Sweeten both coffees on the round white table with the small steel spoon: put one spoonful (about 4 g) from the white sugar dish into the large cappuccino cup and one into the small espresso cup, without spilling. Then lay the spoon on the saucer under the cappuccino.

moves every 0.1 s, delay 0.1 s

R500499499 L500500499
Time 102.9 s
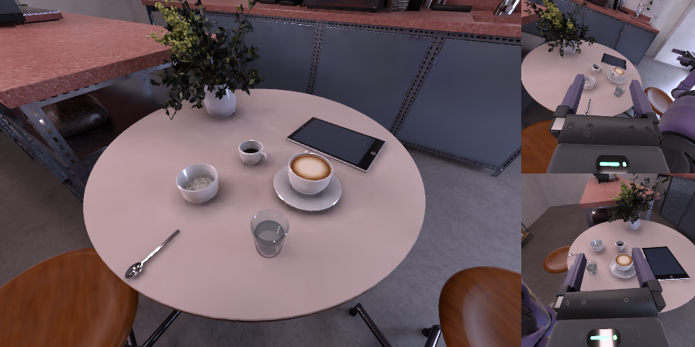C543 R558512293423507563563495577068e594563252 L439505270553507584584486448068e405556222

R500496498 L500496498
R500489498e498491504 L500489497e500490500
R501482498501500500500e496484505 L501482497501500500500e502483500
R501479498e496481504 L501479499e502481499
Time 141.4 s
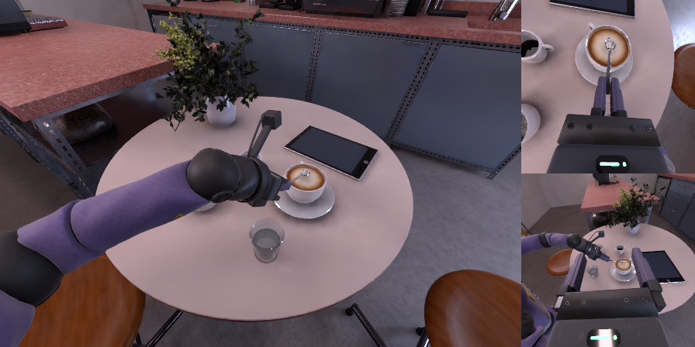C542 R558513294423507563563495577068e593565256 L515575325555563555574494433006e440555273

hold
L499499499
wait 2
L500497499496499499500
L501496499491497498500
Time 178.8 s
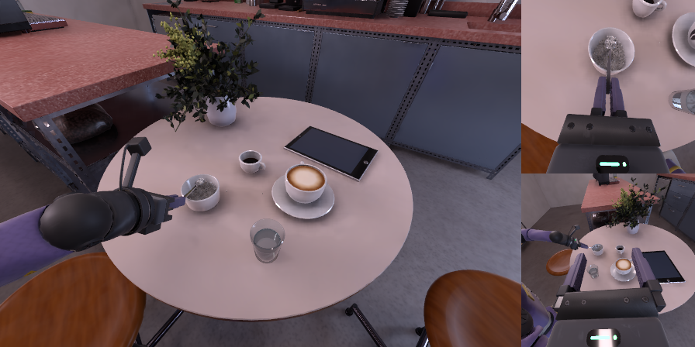C542 R559514294423507563563495577068e593565256 L462583322525564573595497471006e411549248

L503494498513501496500
L508492505511502496500
L513490513508503497500
L517489519506503498500e510503520
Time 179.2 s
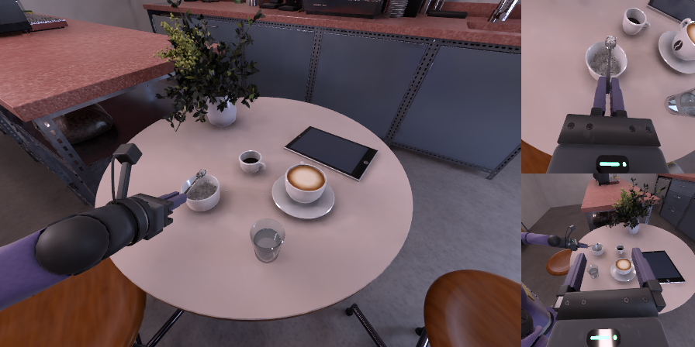C542 R559514294423507563563495577068e593565256 L463581322529550582595497469006e410553244

L521491522504503499500e513500526
L522494524502504499500e517501528
L523496525500504500500e519500528
L523498524500504500500e521498528
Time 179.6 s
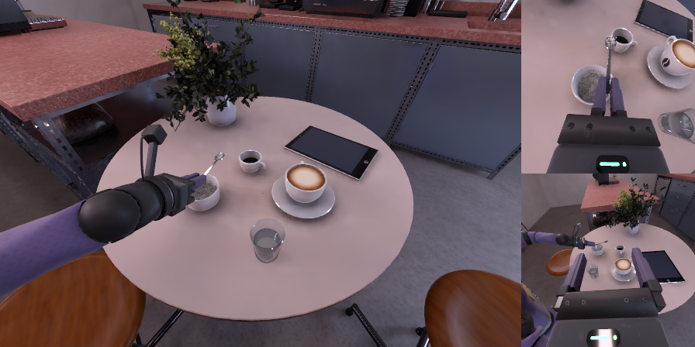C543 R555512293423507563563495577068e590564255 L470576332535544583593497463006e412552252

L523499524499504500500e522496526
L521499524498504500500
L518504520494503501500
L515508515489502501500
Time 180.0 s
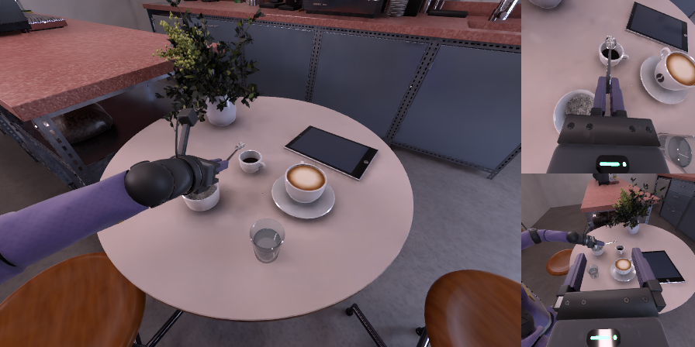C543 R555512293423507563563495577068e590563255 L479576343540547579590496457006e421551263

L509510509487501501500
L505509504488501501500
L502506501491500500500
L500504500495500500500
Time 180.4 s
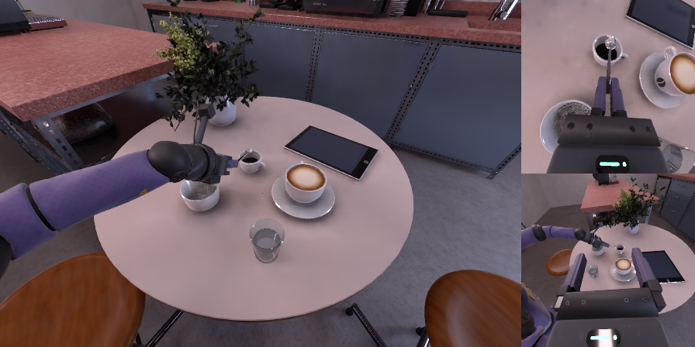C542 R559513294423507563563495577068e593565256 L487582349540561568590489457006e432546271

L500501499498500500500
hold
hold
hold
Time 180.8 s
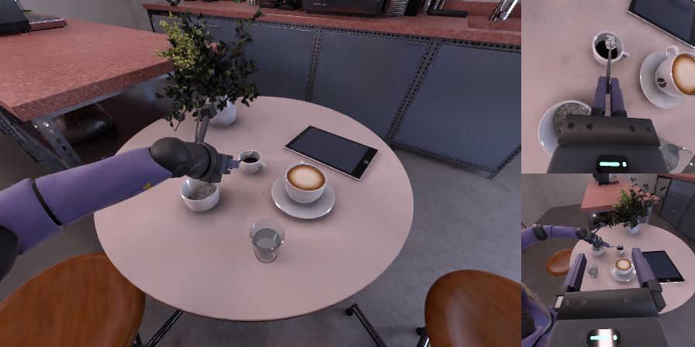C543 R555512293423507563563495577068e590563255 L484581348540563567590487458006e431545271

hold
hold
L500499498497499497500
L500498498493497494500
